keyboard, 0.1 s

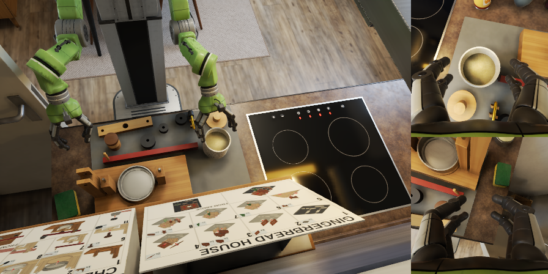R -345 880 354, 10 87 -49, -86 -17 -49, 45, tips 18 -31 147, 18 30 147, -18 30 147, -18 -31 147. L 125 935 428, 24 77 -59, -92 0 -38, 108, tips 19 62 147, 18 -62 147, -18 -62 147, -18 62 147. Base. Camera 1057, 8 91 40, 100 -9 0

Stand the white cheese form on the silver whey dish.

L> f7 s2
